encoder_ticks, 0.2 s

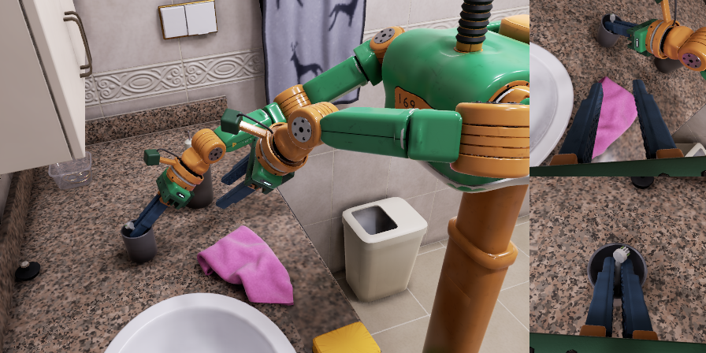R joints 58 16 -47 42 -148 39 21, 632 -173 63, 75 5 -66, 5 -100 -2, 7. L joints 115 31 -114 99 -80 32 47, 468 -18 222, 42 -57 -70, -44 -81 39, 34. Torso joints 867. Camera 580 569 642, -24 -80 -56, -95 32 -5
2710,2226,1508,2526,366,2493,2281,7,3360,2398,749,3171,1139,2414,2585,34,867

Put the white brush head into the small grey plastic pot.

2712,2224,1508,2521,368,2491,2278,22,3360,2398,749,3171,1139,2414,2585,34,867
